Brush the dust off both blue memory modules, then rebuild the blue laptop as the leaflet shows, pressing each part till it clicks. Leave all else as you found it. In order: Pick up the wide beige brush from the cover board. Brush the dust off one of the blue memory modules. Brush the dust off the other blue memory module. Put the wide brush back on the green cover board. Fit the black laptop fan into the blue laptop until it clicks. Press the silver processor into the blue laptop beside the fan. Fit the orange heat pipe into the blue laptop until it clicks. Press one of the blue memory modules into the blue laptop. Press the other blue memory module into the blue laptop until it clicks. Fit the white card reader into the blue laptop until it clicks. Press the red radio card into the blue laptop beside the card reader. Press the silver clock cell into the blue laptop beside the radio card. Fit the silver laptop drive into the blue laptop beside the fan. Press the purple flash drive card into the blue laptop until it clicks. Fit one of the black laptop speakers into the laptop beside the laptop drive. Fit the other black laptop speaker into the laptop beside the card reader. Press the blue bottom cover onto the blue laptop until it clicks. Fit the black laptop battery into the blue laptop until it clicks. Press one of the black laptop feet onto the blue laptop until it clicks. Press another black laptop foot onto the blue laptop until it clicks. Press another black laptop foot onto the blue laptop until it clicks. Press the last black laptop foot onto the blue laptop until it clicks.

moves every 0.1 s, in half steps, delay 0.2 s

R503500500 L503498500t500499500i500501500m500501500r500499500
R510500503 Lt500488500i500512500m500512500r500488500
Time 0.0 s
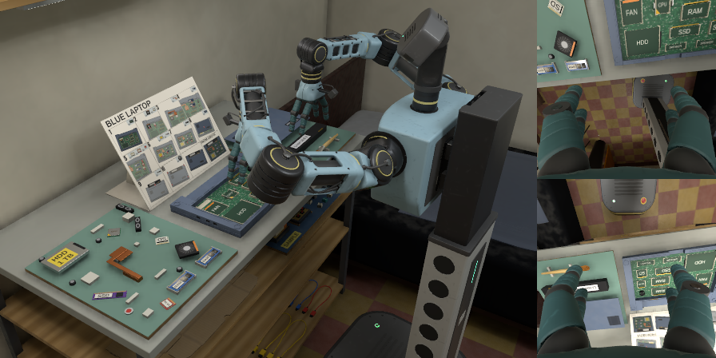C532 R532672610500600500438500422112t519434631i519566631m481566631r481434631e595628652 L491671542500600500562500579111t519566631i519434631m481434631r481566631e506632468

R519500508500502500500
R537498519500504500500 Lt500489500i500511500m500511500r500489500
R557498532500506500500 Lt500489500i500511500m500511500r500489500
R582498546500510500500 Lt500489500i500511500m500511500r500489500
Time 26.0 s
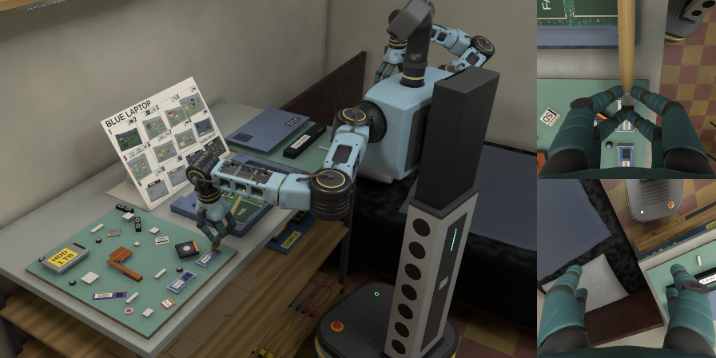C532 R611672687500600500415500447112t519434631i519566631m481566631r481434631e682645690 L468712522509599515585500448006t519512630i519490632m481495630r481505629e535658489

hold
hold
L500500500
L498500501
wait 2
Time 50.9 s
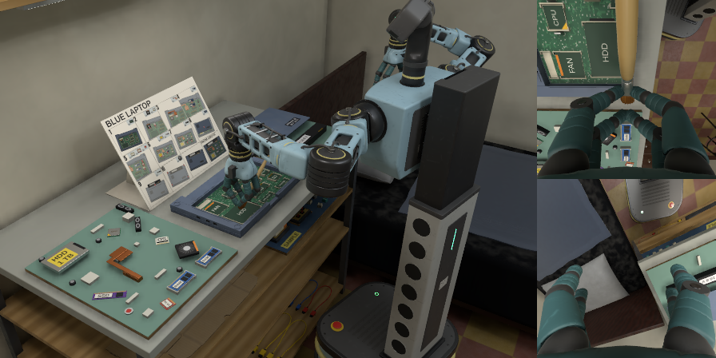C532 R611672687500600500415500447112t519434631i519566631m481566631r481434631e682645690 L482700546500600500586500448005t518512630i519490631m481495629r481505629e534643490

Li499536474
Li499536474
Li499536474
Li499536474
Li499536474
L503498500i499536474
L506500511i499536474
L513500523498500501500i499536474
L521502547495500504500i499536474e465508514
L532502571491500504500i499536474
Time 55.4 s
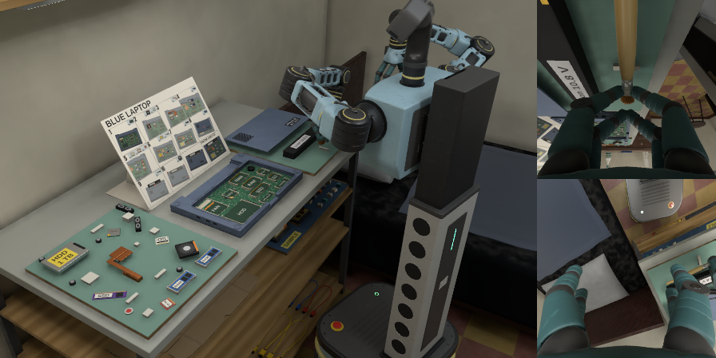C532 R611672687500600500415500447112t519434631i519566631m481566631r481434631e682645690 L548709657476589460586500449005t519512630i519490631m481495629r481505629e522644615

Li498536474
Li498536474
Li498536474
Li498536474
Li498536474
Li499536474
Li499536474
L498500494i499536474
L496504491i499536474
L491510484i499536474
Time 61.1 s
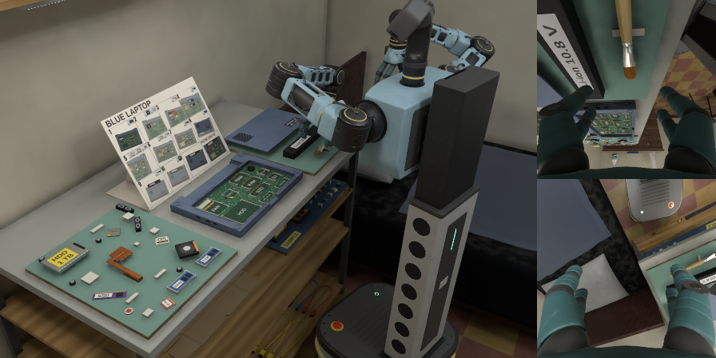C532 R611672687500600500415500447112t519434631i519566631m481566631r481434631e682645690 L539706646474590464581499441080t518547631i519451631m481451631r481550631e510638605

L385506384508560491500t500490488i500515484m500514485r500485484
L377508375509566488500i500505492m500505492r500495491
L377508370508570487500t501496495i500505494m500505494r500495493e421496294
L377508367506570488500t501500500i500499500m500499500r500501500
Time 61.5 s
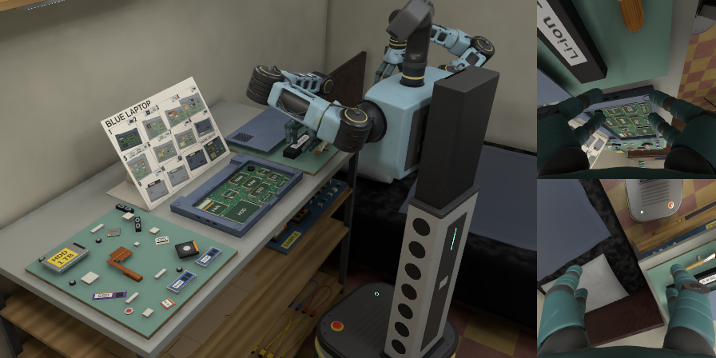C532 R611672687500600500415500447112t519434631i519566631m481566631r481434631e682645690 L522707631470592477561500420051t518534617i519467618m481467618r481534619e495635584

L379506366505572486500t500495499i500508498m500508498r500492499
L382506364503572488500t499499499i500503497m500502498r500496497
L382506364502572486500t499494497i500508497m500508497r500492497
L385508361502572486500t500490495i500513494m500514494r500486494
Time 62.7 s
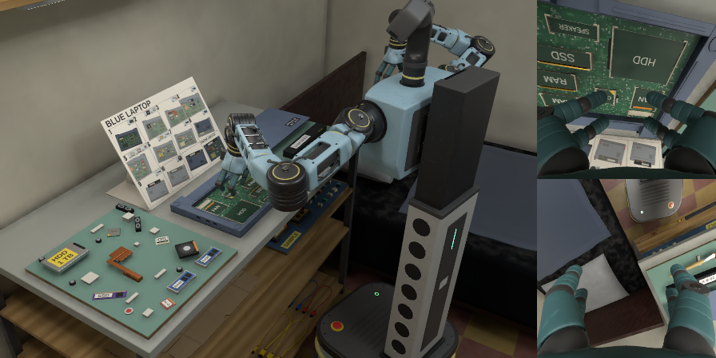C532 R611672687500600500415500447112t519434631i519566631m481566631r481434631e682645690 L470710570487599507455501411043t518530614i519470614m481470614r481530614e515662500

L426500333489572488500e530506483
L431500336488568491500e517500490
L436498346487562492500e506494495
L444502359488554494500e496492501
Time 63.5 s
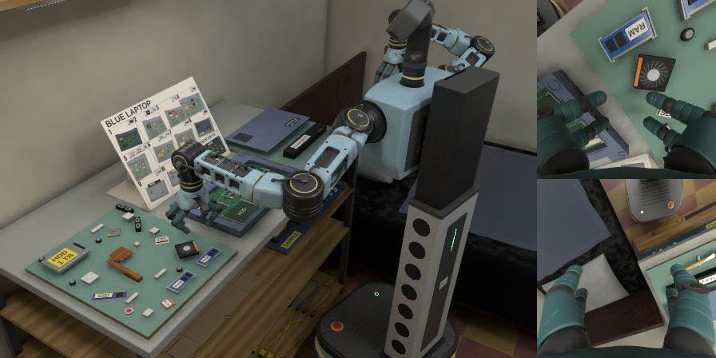C532 R611672687500600500415500447112t519434631i519566631m481566631r481434631e682645690 L450712526500600503411501455044t518530614i519470614m481470614r481530614e521663496

L485524461
L494520479
L498514491
hold
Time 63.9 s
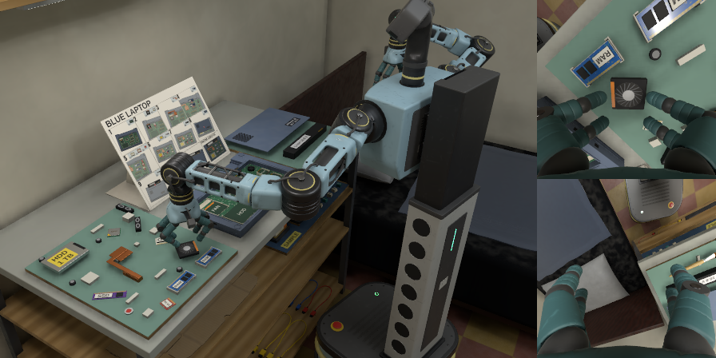C532 R611672687500600500415500447112t519434631i519566631m481566631r481434631e682645690 L447715518500600501408501461044t519530614i519470614m481470614r481530614e520663497

hold
hold
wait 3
L504496502
hold
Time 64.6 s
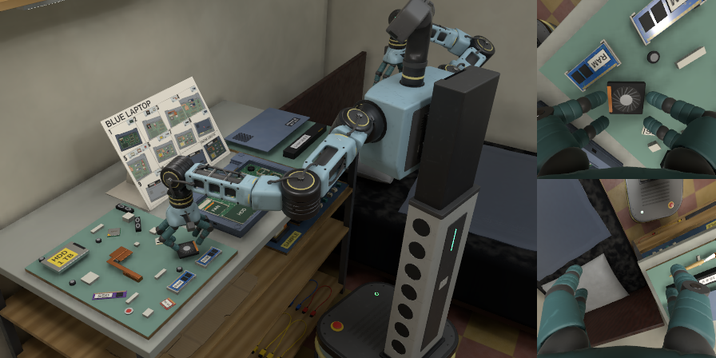C532 R611672687500600500415500447112t519434631i519566631m481566631r481434631e682645690 L447716518500600500408500461044t519530614i519470614m481470614r481530614e520663497

hold
L503498500
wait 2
L502506499
L502514499
L502524499
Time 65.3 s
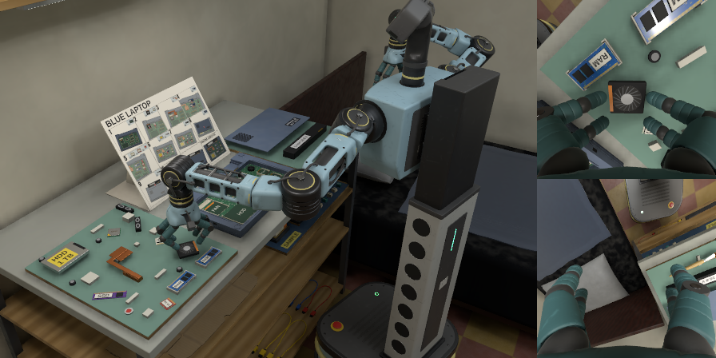C532 R611672687500600500415500447112t519434631i519566631m481566631r481434631e682645690 L447716518500600500408500461044t519530614i519470614m481470614r481530614e520663497

L502528499
L503526500
L503520500
L503512500
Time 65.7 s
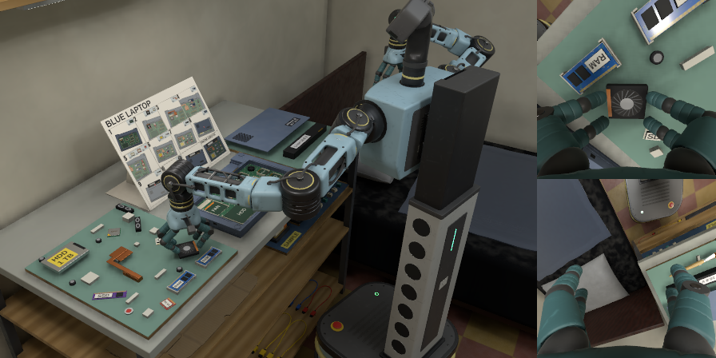C532 R611672687500600500415500447112t519434631i519566631m481566631r481434631e682645690 L447720518500600500408500461044t519530614i519470614m481470614r481530614e520663497

hold
L502504499
hold
hold
Lt500497497r500497497
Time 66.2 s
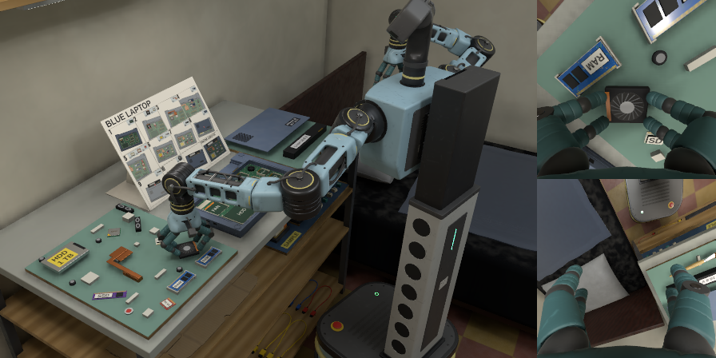C532 R611672687500600500415500447112t519434631i519566631m481566631r481434631e682645690 L447722518500600500408500461041t519528612i519470614m481470614r481528612e520663497

hold
Lt500497497r500497497
Lt500499500i500501500m500501500r500499500
Lt500496499i500508498m500508498r500494498
Lt500492497i500514494m500514494r500488495
Lt500489495i500518492m500518492r500484492
Li500515493m500515493r500484492
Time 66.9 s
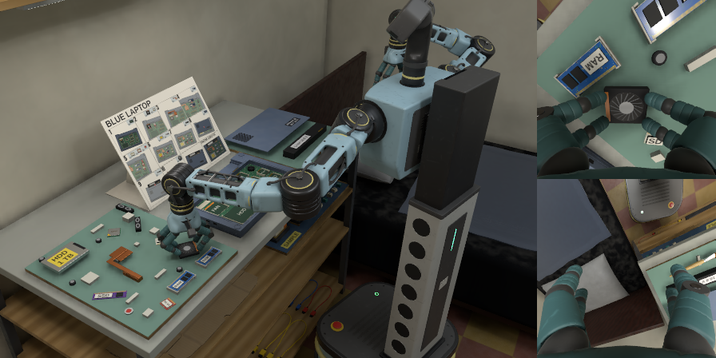C532 R611672687500600500415500447112t519434631i519566631m481566631r481434631e682645690 L447722518500600500408500461039t519527612i519472613m481472613r481527612e520663497

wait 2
L502496499
L503488500
L503476508498494501500
L507464520498482501500
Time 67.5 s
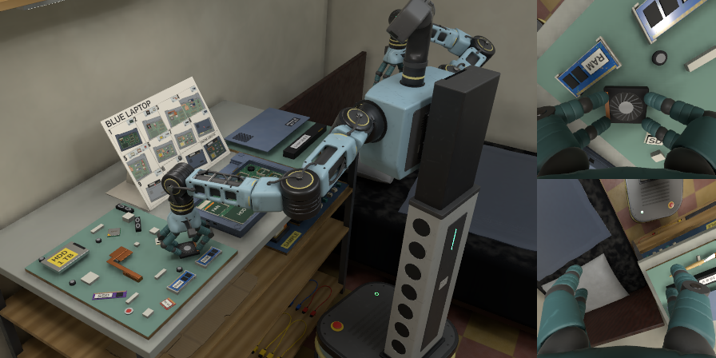C532 R611672687500600500415500447112t519434631i519566631m481566631r481434631e682645690 L447721518500600500408500461038t519527612i519472613m481472613r481527612e520663497

L515462544500456500500e497504502
L521468567500428500500e494506505
L527478592500398500500e490506507
L533486610500378500500e481500512
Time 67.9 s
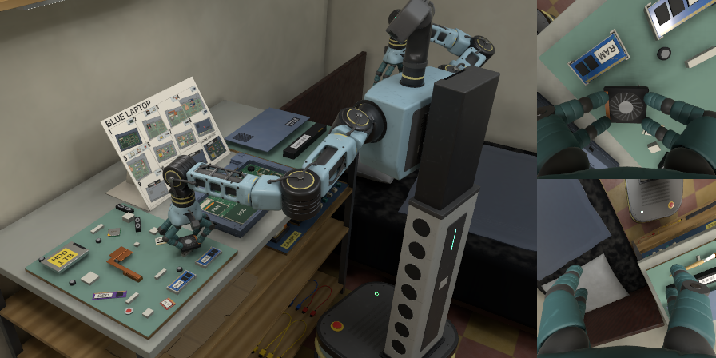C532 R611672687500600500415500447112t519434631i519566631m481566631r481434631e682645690 L448716523500600500416500446038t519527612i519472613m481472613r481527612e520663497

L537492622503366500500e478498514
L540496625503360500500e470490517
L539498624503358500500e467486520
L537498618503356500500e461480525
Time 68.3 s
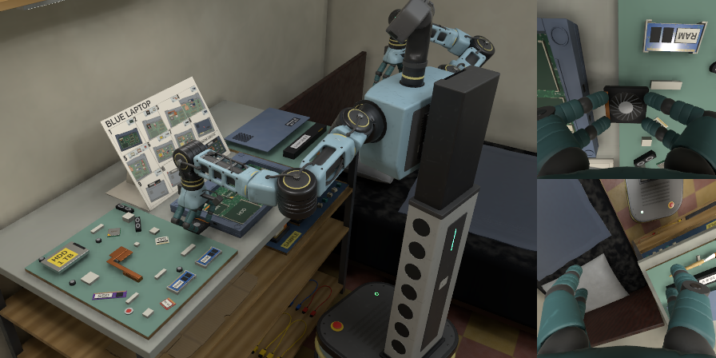C532 R611672687500600500415500447112t519434631i519566631m481566631r481434631e682645690 L453715540499600499466499406038t519527612i519472613m481472613r481527612e517663499

L534500607503356500500e461482527
L531502597503358500500e460482530
L527504585503364500500
L524506572503378500500
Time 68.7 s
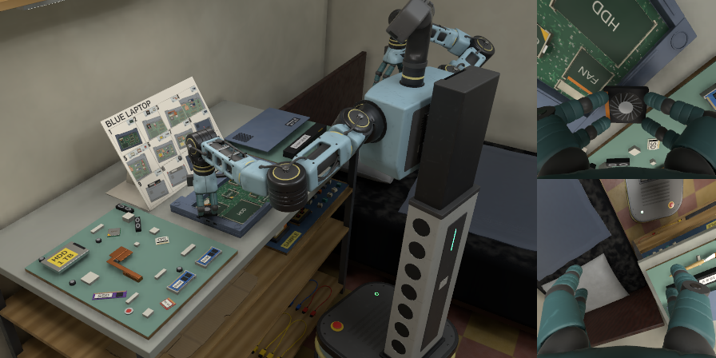C532 R611672687500600500415500447112t519434631i519566631m481566631r481434631e682645690 L458715559499600499546500411038t519527612i519472613m481472613r481527612e511660502

L519510558503404500500
L517514545502434499500
L512518529502462499500
L508516517
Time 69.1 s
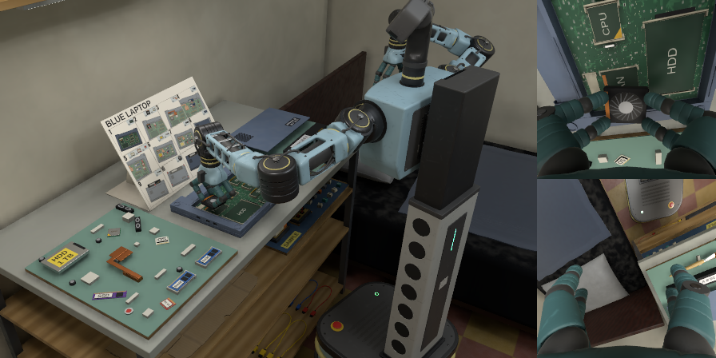C532 R611672687500600500415500447112t519434631i519566631m481566631r481434631e682645690 L461716567499600499581500442038t519527612i519472613m481472613r481527612e507657506

L503512508503492500500
hold
L502502499
hold
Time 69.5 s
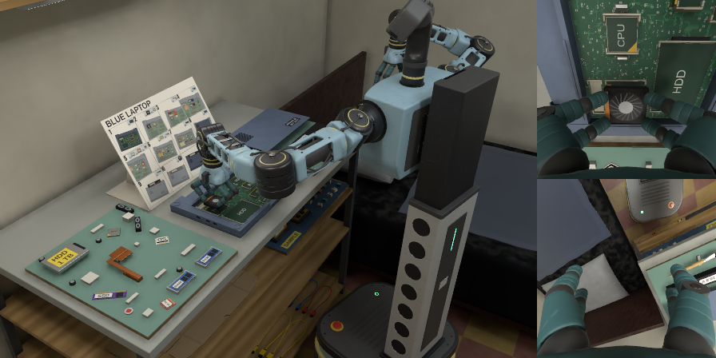C532 R611672687500600500415500447112t519434631i519566631m481566631r481434631e682645690 L461719569500600500586500449038t519527612i519472613m481472613r481527612e505656507

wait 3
L502500499
L502506499
L500510497501500502500
L500514497
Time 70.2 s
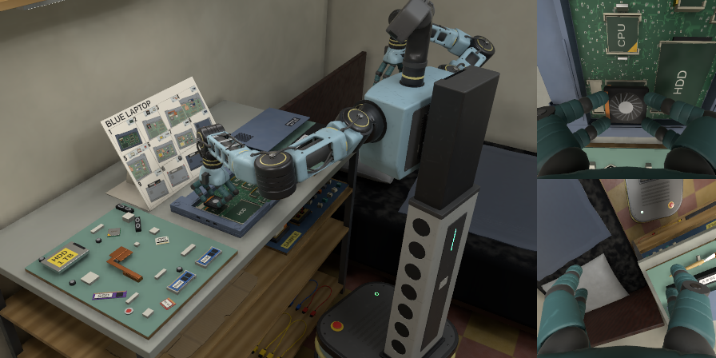C532 R611672687500600500415500447112t519434631i519566631m481566631r481434631e682645690 L461719569500600500586500449038t519527612i519472613m481472613r481527612e506656507

L500514497500500503500
L502514499500500503500
L502514499501500504500
L502514499501500504500
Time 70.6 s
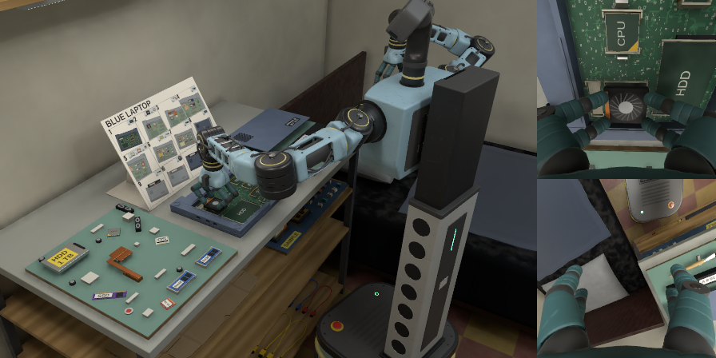C532 R611672687500600500415500447112t519434631i519566631m481566631r481434631e682645690 L461721569499600500586501449038t519527612i519472613m481472613r481527612e506656507

L502516499501500504500
L502516499
L502518499
L502522499
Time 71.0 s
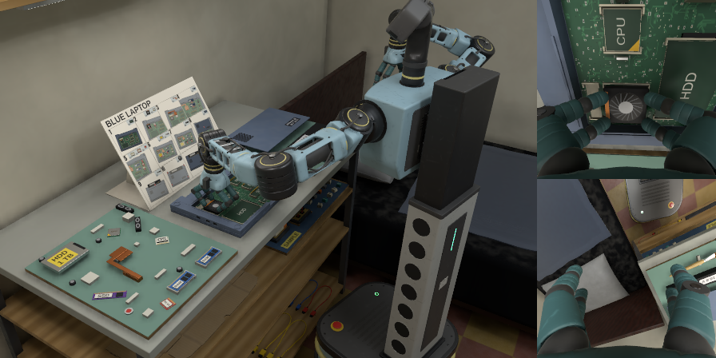C532 R611672687500600500415500447112t519434631i519566631m481566631r481434631e682645690 L461723569497600501586503449038t519527612i519472613m481472613r481527612e506656507

L502524499
hold
hold
hold
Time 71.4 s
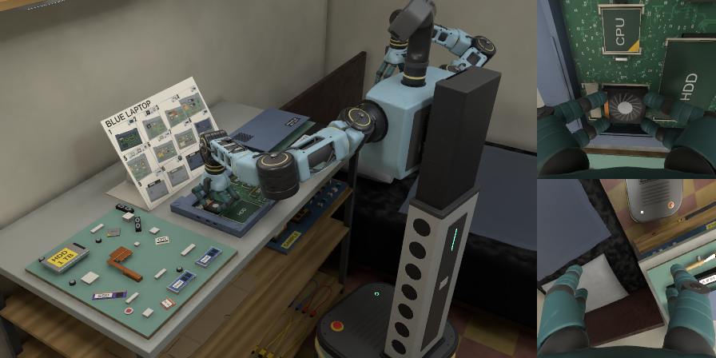C532 R612672687500600500415500447112t519434631i519566631m481566631r481434631e682645690 L461723569496600501586504449039t519526611i519471613m481471613r481526611e506656506

L499526498
L499530498
hold
hold
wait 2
